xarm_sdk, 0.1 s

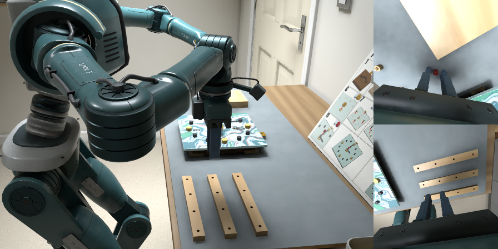R 346 -259 121, 0 1 -100, 1 -100 -1, 21. L 413 209 28, 0 0 -100, 72 -69 0, 24. Base. Camera 218 -958 498, 9 91 -41, 99 -10 0
right.set_servo_cartesian([345.5, -259.0, 120.7, -179.7, -0.3, 0.3])
right.set_gripper_position(165)
left.set_servo_cartesian([412.5, 208.6, 27.6, -179.9, -0.1, 46.1])
left.set_gripper_position(187)
base.move(0.0, 0.0, 0.0)

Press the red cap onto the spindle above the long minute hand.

right.set_gripper_position(161)
left.set_servo_cartesian([412.5, 208.6, 22.6, -179.9, -0.1, 46.1])
base.move(0.1, -0.1, 0.0)
